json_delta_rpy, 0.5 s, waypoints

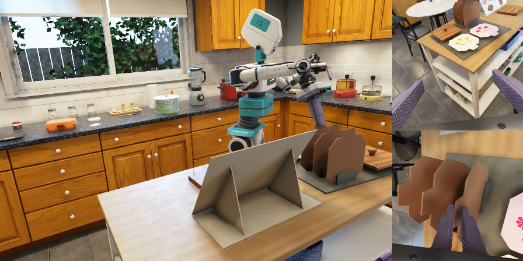R 514 -587 217, 35 -28 -89, -70 55 -45, 13. L 405 281 313, 28 -82 -50, -95 -30 -3, 128. Base. Camera 635 -1800 535, -50 82 -28, 86 51 -6

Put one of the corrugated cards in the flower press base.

{"right": {"position": {"x": -3.3, "y": 3.0, "z": 40.2}, "rotation": {"roll": -0.3, "pitch": -0.7, "yaw": 0.0}, "grip": 0.00}, "left": {"position": {"x": 0.4, "y": -0.5, "z": -0.2}}, "base": {"forward": 0.1, "left": 0.0, "turn_left": 0.0}}
